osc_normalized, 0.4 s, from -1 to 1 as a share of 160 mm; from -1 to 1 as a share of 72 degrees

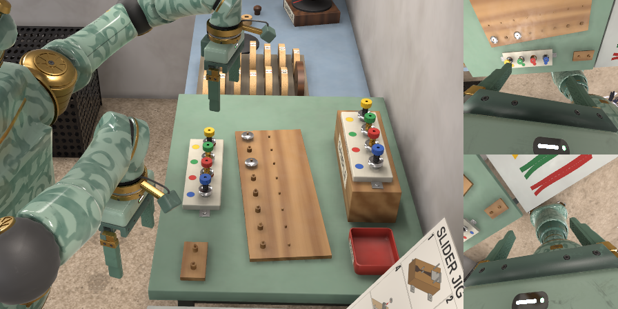R 348 32 231, 0 0 -100, 0 -100 0, 110. L 362 450 282, 0 0 -100, 0 -100 0, 110. Base. Camera 746 -656 1014, -25 75 -61, 95 32 1

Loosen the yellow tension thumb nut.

[-0.001, -0.002, 0.002, 0.000, 0.000, 0.000, -1.00, 0.003, 0.000, -0.040, 0.000, 0.000, 0.000, -1.00, 0.000, 0.000, 0.000]
